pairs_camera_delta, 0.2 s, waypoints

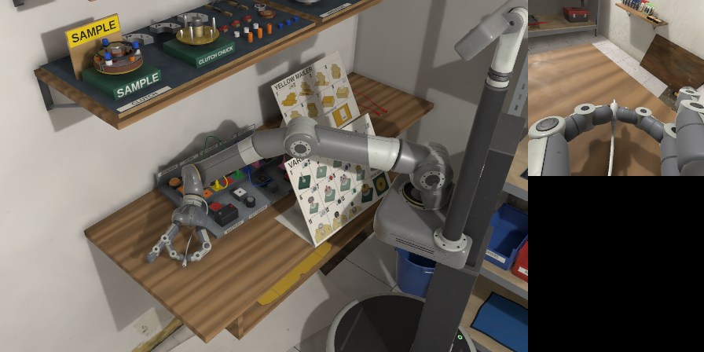R -247 259 1626, -9 93 -36, -98 -14 -11, 4, tips 0 -17 159, 30 101 174, 0 10 161, -30 101 174. Base. Camera 2116, -1 -78 -63

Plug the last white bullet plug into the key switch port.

position x=+0 y=+1 z=+0 rotation rx=+0.0 ry=+0.0 rz=+0.0 grip=-4 thumb thumb_x=+0 thumb_y=+8 thumb_z=-5 index index_x=+0 index_y=+5 index_z=-4 middle middle_x=+0 middle_y=-12 middle_z=-7 ring ring_x=+0 ring_y=-2 ring_z=+1 | base forward=+0 left=+0 turn_left=+0.0
